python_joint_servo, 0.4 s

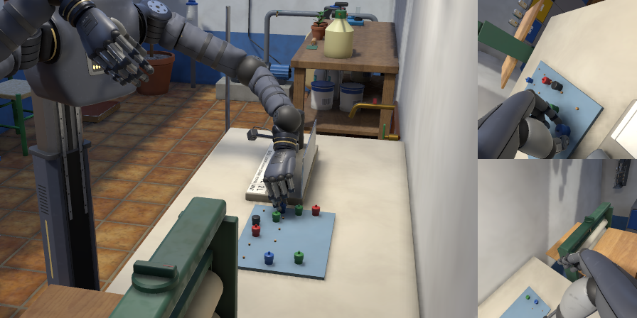R joints 69 62 -31 124 -115 91 -74, 527 -252 449, 43 61 -67, 76 -65 -11, 96, tips 15 -12 123, 21 106 124, 4 106 125, -13 107 122, -28 104 102. L joints 58 36 -74 77 85 -45 -55, 611 125 30, 26 4 -96, -17 99 0, 8, tips 15 -30 125, 15 -63 126, 7 -43 74, -10 -40 66, -21 -39 59. Torso joints 784. Base. Camera 1359 -1049 696, -56 74 -36, 80 61 1
right.servo_j([1.204, 1.080, -0.537, 2.158, -2.011, 1.589, -1.285])
right.gripper.move(0.096)
right.move_thumb(0.015, -0.012, 0.123)
right.move_index(0.021, 0.106, 0.124)
right.move_middle(0.004, 0.106, 0.125)
right.move_ring(-0.013, 0.107, 0.122)
right.move_little(-0.028, 0.104, 0.102)
left.servo_j([1.008, 0.623, -1.288, 1.343, 1.481, -0.780, -0.964])
left.gripper.move(0.008)
left.move_thumb(0.015, -0.030, 0.125)
left.move_index(0.015, -0.063, 0.126)
left.move_middle(0.007, -0.043, 0.074)
left.move_ring(-0.010, -0.040, 0.066)
left.move_little(-0.021, -0.039, 0.059)
torso.move(0.784)
base.move(0.000, 0.000, 0.000)

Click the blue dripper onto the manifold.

left.servo_j([1.012, 0.625, -1.288, 1.349, 1.480, -0.784, -0.959])
left.gripper.move(0.000)
left.move_thumb(0.019, -0.063, 0.111)
left.move_index(0.021, -0.031, 0.111)
left.move_middle(0.007, -0.043, 0.071)
left.move_ring(-0.010, -0.040, 0.063)
left.move_little(-0.021, -0.039, 0.057)
